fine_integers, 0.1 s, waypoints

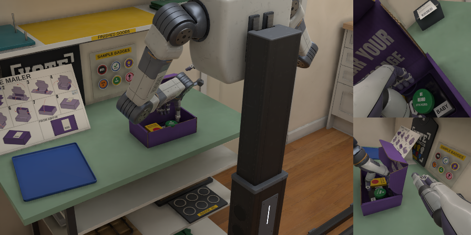R 461 -257 1016, -22 38 -90, 71 69 12, 29, tips 56 104 74, 27 143 97, 4 153 102, -18 145 97, -40 123 85. L 443 -35 895, 0 -1 -100, -100 5 0, 71, tips 15 -4 124, 21 -90 126, 4 -90 126, -13 -90 122, -28 -92 108. Base. Camera -900 934 1766, 71 -53 -47, -59 -80 0
46108,-25740,101644,-10418,-25525,-3886,2886,5559,10412,7411,2685,14298,9654,405,15299,10193,-1806,14473,9741,-3996,12311,8485,44313,-3543,89519,21574,-22792,88,7058,1524,-440,12432,2133,-8961,12560,370,-9036,12583,-1262,-8985,12173,-2813,-9188,10833,0,0,0

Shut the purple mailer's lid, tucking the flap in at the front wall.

46027,-25751,101566,-10460,-25595,-3703,2785,5545,10417,7414,2679,14300,9651,396,15304,10234,-1727,14415,9826,-4004,12319,8475,40726,-3416,93857,21565,-22807,57,7061,1506,-439,12423,2138,-8954,12564,362,-9004,12601,-1256,-9025,12158,-2802,-9190,10844,-1,21,3
